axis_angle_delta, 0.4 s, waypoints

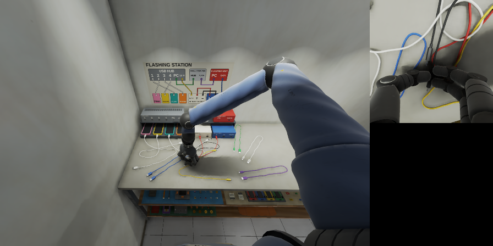R 613 -109 5, 0 0 -100, -61 -80 0, 2, tips 0 -13 158, 15 12 157, -15 11 160. Base. Camera 142 -18 762, 75 -11 -65, -15 -99 0

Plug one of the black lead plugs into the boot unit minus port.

position: -2.0 4.6 5.1; rotation: -0.01 -0.04 -1.00 5.9; gripper: 0.0; thumb: 0.0 0.7 -0.6; index: 0.0 -0.1 0.0; middle: 0.0 -0.9 -0.4
base: 0.0 0.0 0.0
